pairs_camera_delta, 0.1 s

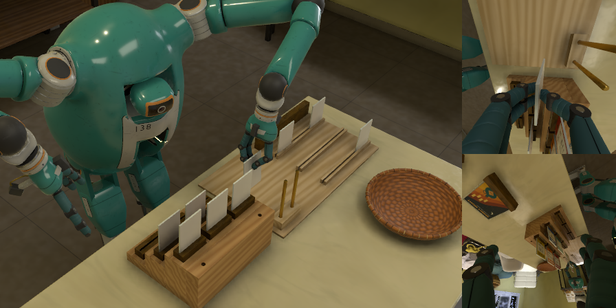R -318 107 1300, 41 60 68, -31 -61 73, 126, tips 0 -75 146, 12 74 147, -12 74 147. L 59 25 1682, -20 83 52, 76 46 -45, 0, tips 0 8 144, 12 -7 147, -12 -7 146. Base. Camera 2025, 5 -77 -64

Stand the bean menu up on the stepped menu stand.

R: position x=+0 y=+1 z=+1 thumb thumb_x=+0 thumb_y=+0 thumb_z=+0 index index_x=+0 index_y=+0 index_z=+0 middle middle_x=+0 middle_y=+0 middle_z=+0 | L: position x=-44 y=+10 z=-27 rotation rx=+0.2 ry=+0.0 rz=+0.7 thumb thumb_x=+0 thumb_y=-22 thumb_z=-12 index index_x=+0 index_y=+21 index_z=-11 middle middle_x=+0 middle_y=+20 middle_z=-10
